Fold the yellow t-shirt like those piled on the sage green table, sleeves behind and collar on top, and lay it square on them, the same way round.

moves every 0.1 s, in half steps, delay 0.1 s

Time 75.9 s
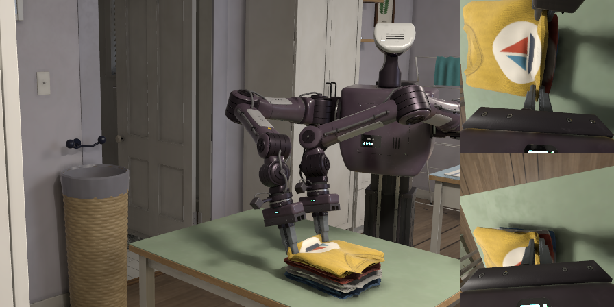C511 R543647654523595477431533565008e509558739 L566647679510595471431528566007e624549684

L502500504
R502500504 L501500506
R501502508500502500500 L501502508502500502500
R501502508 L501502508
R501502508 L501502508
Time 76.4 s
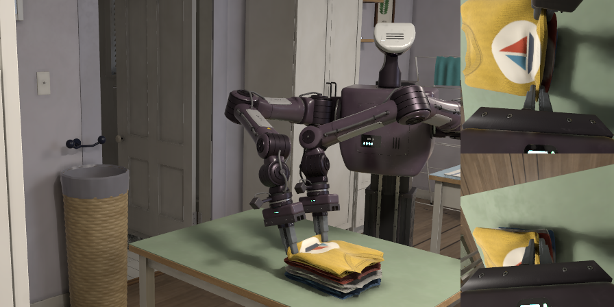C511 R543647655523594477432533566008e509558740 L566647680509595471430527566007e624549684

R501502508 L501502508502502500500
hold
hold
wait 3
R502502504504500502540 L502498502502498502540
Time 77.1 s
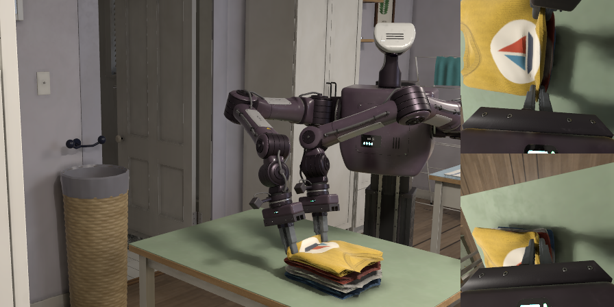C511 R543647655524594477432533566008e508558741 L566647681509596472431526567007e624549684

R500502504506500504540 L500498502504498504540
R502500504506498504540e511490483 L500500502504500504540
R501500506506498504540 L502500502504500504540
R498496504505500506532 L500496504505500506540
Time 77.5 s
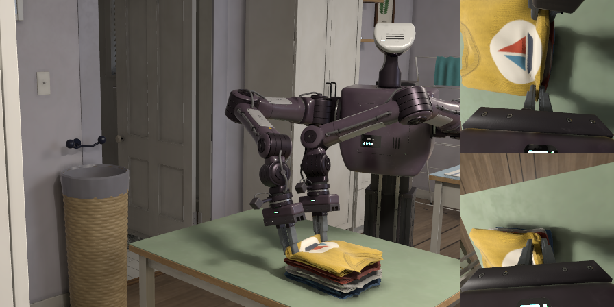C511 R542648656522595480431530566024e509557739 L566647681507596474430524567012e625549683

R495496508507500509500 L495494508507500509530
R493494509509500509500 L493494509509500509500
R493494511509500509500 L493496509509500511500
R493494509507500511500 L493496509509500511500
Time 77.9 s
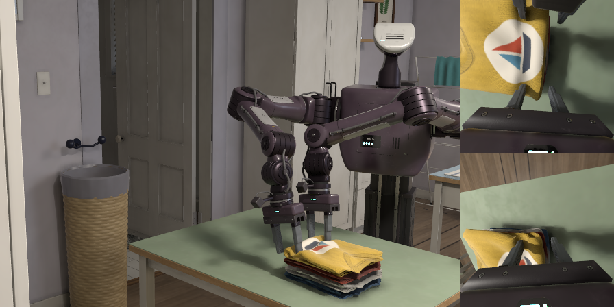C511 R541647657517597485430522568056e511555736 L564647683502598479429516568047e628549680

R493494509507500509500 L495494510507500509500
R495492508505500506500 L495492508506500504500
R500488504504500504500 L498490506504500502500
R500482504 L499484508504500502500
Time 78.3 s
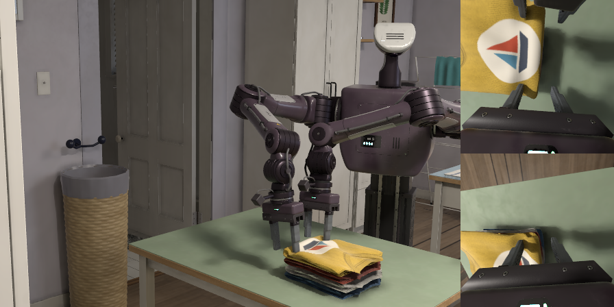C511 R539646659511599490429515569056e513553734 L562646684496599485428508569056e631549677

R498476504504500502500 L501476508506500504500
R497470508506500504500 L501470508506498504500
R497466508505500506500 L503466506506500504500
R495464510 L503464506506500504500
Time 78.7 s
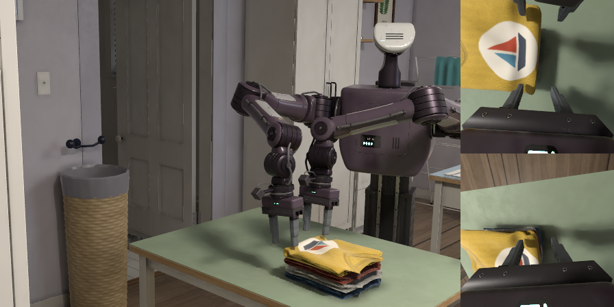C511 R538641660509599493429511569056e514550734 L562641686494599488428504569056e633548676

R493466509502500502500 L506466504506500502500e514484495
R493464511 L510466505506500500500e510482499
R491466511500500500500 L512466501504500498500
R491464511 L516466499502500496500
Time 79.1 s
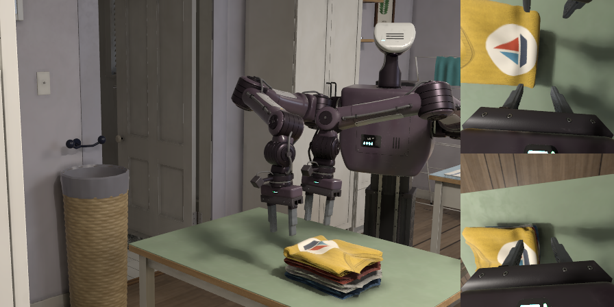C511 R536634661506600495428508569056e514546735 L563634687492599493428499569056e637544674

R493464513498500498500 L518464496502500496500
R493464513e499474516 L523464494504500496500e516472501
R491466515e505466514 L527466492e520462506
R491464515e501474516 L529464488502500498500e522468504
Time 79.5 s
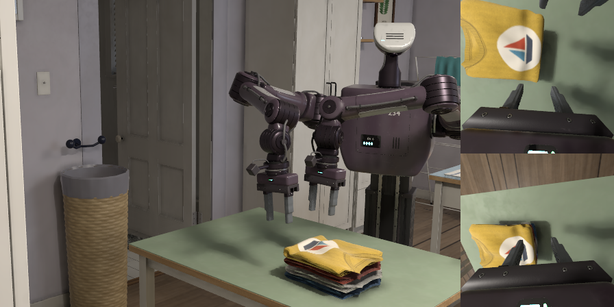C511 R534627664508599493429510569056e513542740 L566626686495600495428499569056e640539674

R491464517498500498500e497486518 L531464489502500496500e524478498
R489464517 L533464485504500496500e526472500
R487464517 L536466483e530464504
R488464519e501482518 L538464481502500498500e534470503
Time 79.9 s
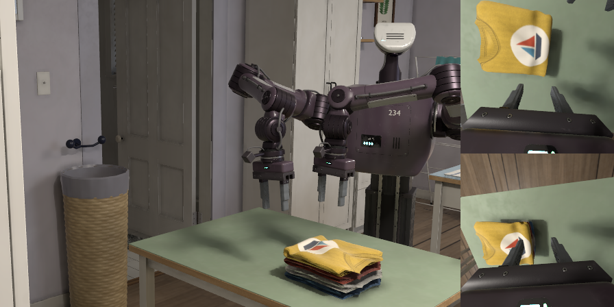C511 R531619667509599492429511569056e512537745 L572619683497600497428500569056e647532674

R490464519498500500500e502476520 L542466479502500496500e534480499
R491466517e501480518 L542468479504500496500e532476503
R491472517e501488514 L538472483e527470510
R493480513500500498500 L527480486e519478510
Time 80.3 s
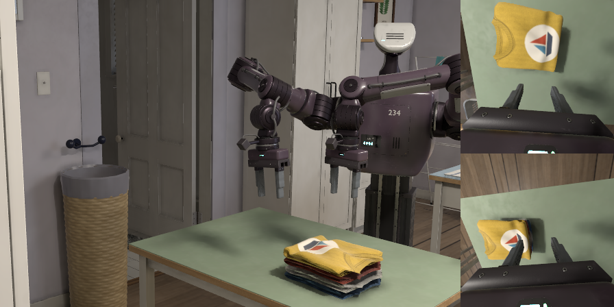C511 R528611671509599491429512569056e511533751 L580611678499600500428499569056e655525675

R495486510 L519486492
R498492504 L512494497500500498500
L506498499
hold
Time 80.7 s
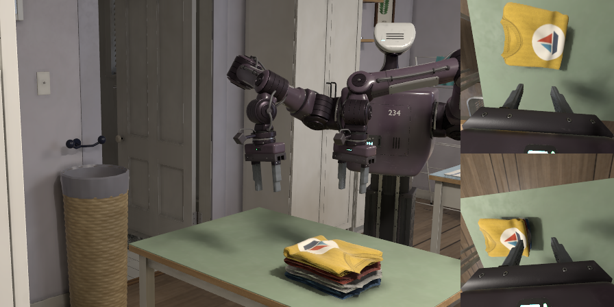C511 R526608673510599491429513569056e511532753 L585608676500600500428500569056e659522676

R504498502
L502500502500500500492
L498504496
L491508485
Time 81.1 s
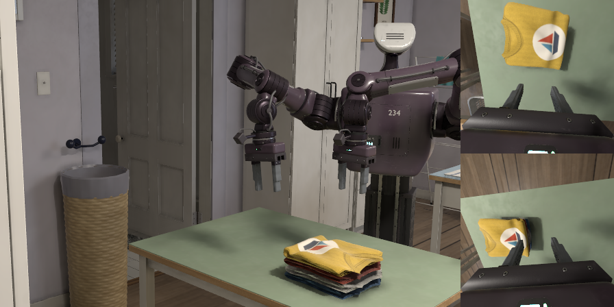C511 R526608673510599491429513569056e511532753 L584608676500600500428500569056e658522676

L484516475
L479524468500500502492
L475532462
L473536460500500500495
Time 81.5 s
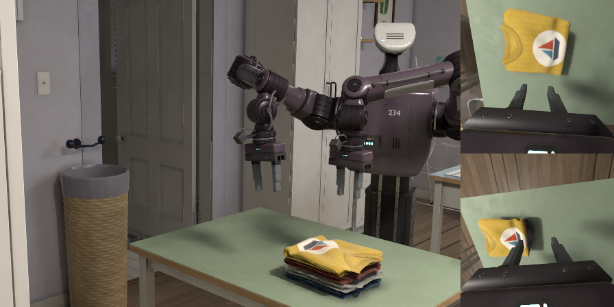C511 R526608673510599491429513569056e511532753 L581612670500600500428500569041e654525675

L473538460
L475540464
L480542470
L484544473e468528501
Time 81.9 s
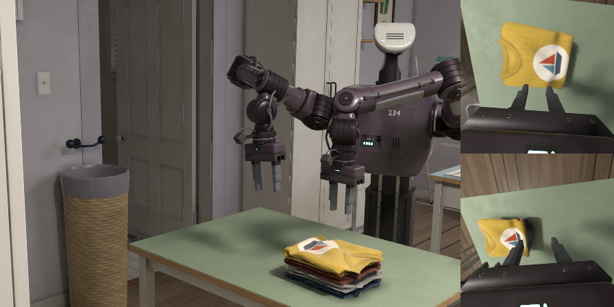C511 R526608673510599491429513569056e511532753 L574621661500600501428500569036e646531675

L486546475
L488546479
L489544485
L493538489
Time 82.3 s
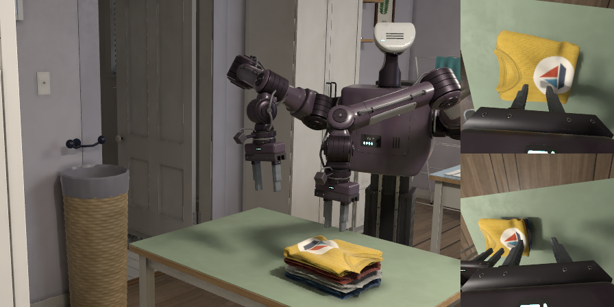C511 R526608673510599491429513569056e511532753 L570631656500600501428500569036e640537675

L497530494e486534495
L500520496e493532493
L502510500e494518498
hold
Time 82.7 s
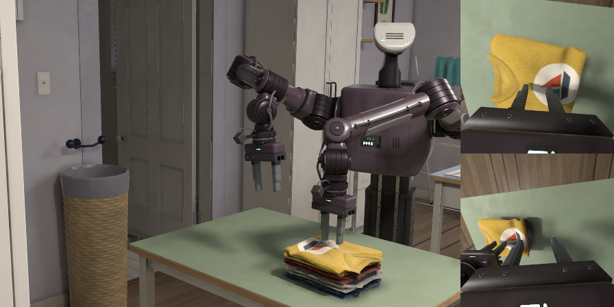C511 R526608673510599491429513569056e511532753 L569638654500600501428500569036e638544674

hold
hold
L504500500
L504506500
L504510500
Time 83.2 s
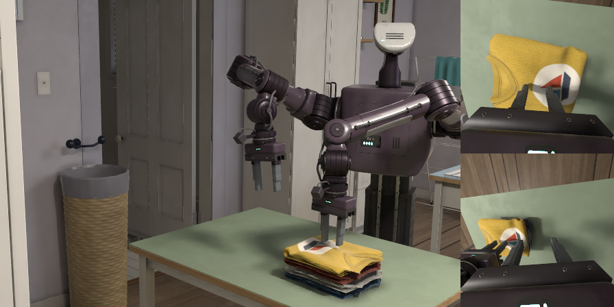C511 R526608673510599491429513569056e511532753 L569639654500600500428500569036e638544674

L504510502
L504510502
L502510502
L502508500
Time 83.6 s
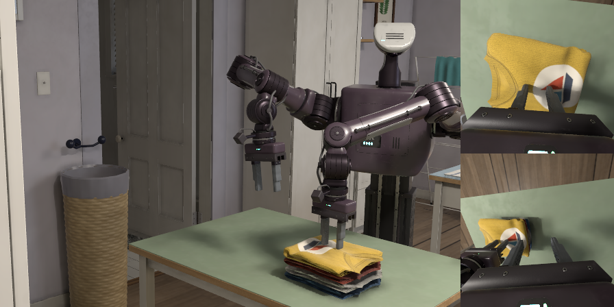C511 R526608673510599491429513569056e511532753 L569641654500600500428500569036e638546673

L504508502
L504510502
L504510502
L502510500498500500500
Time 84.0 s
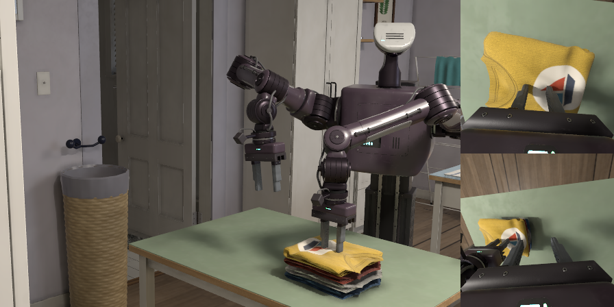C511 R526608673510599491429513569056e511532753 L569644654500600501428500569036e637547673

L502510500
L504510502
L504512502
L504512500
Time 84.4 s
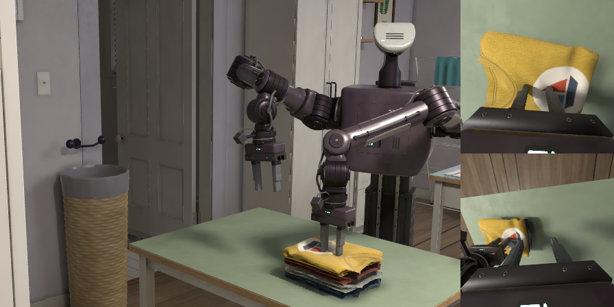C511 R526608673510599491429513569056e511532753 L569646654500600500428500569036e637548673

L504512500e496522498
L502498502e496506502
Le494496505
L504502500
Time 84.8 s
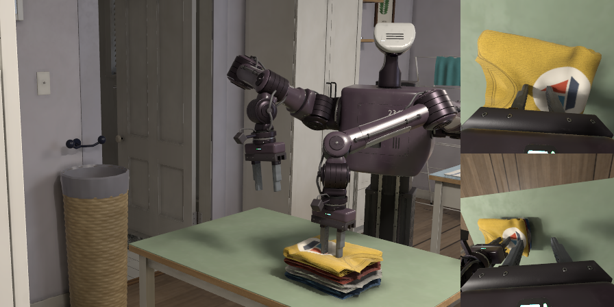C511 R526608673510599491429513569056e511532753 L569647653500600499428500569036e637550673

L504502502
hold
hold
R502498502500500500540 L504498502500500500540
R502498502500500500540 L504492502500500500540
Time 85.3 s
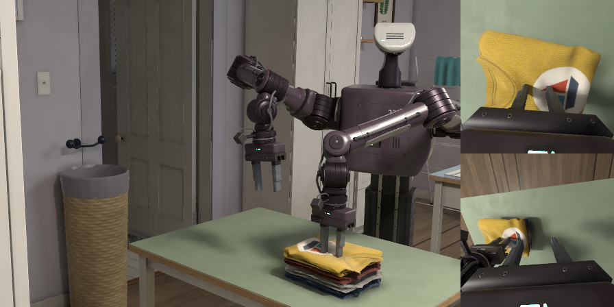C511 R526608673510599491429513569056e511532753 L569647653500600500428500569036e637549673

R502498500500500500540 L504486500500500500540
R504498500500500500540 L504480500500500500540
R504498502500500500535 L504474502500500502540
L504468502502500502540
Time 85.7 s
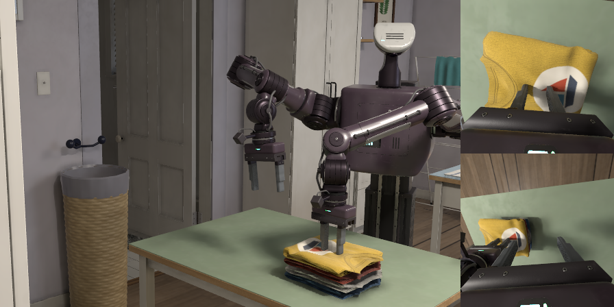C511 R526608673510599491429513569089e511532753 L569644653500600499428501569045e637548673

R504498502 L504464502502500500540
L504460502500500500536
L504458502
L506456502
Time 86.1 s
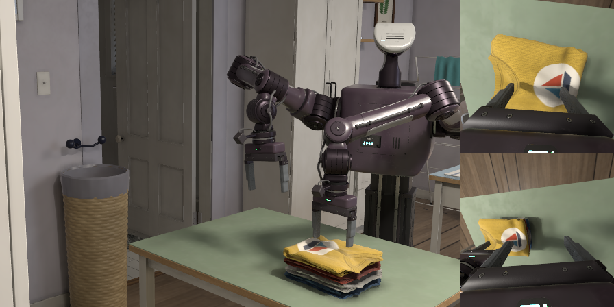C511 R526608673510599491429513569110e511532753 L569637654500600500428500569102e639544673

L511456507
L519456514
L530454521e524468500
L538452525e534464499
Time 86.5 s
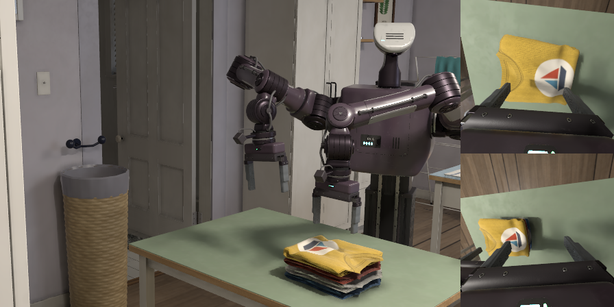C511 R526608673510599491429513569110e511532753 L571627655499600500428500569110e642538673

L548452530
L555452535
L557452539e552456506
L557454539e549454512
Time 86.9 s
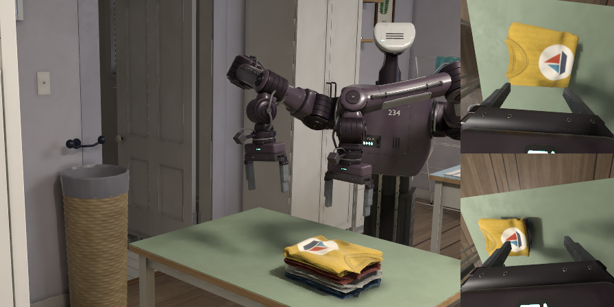C511 R526608673510599491429513569110e511532753 L580617661499600500428500569110e653530672

L551460536e546468508
L544466532
L534476521
L525484514e515484509
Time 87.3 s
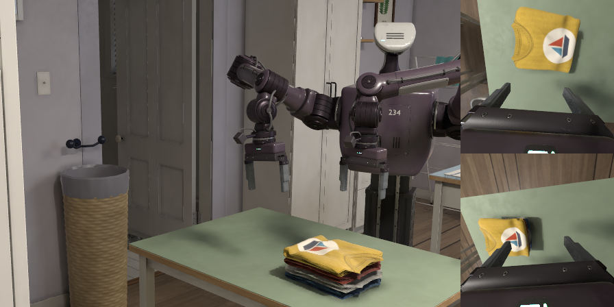C511 R526608673510599491429513569110e511532753 L591608669499600500428500569110e665522674

L513490509
L506496504
hold
hold
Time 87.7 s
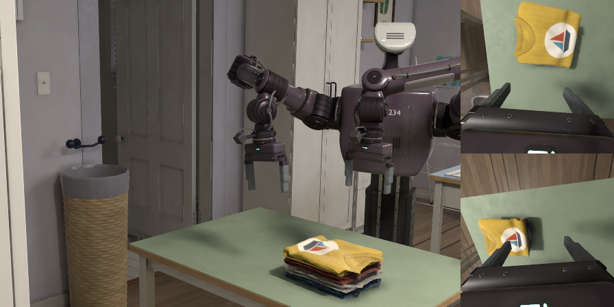C511 R526608673510599491429513569110e511532753 L594606670500600500428500569110e668520675

hold
hold
hold
hold
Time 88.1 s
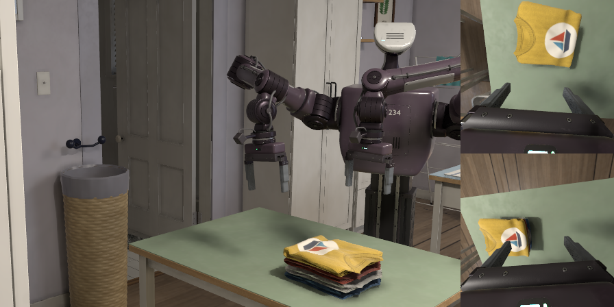C511 R526608673510599491429513569110e511532753 L594606670500600500428500569110e668520675

hold
hold
hold
hold
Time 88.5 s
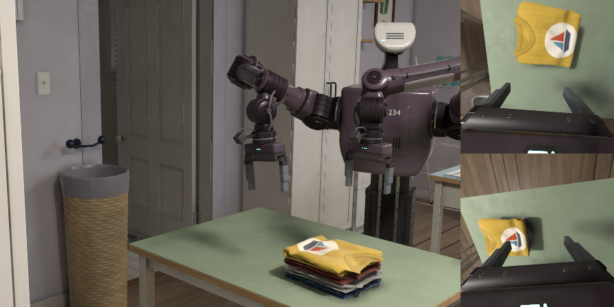C511 R526608673510599491429513569110e511532753 L594606670500600500428500569110e668520675

done
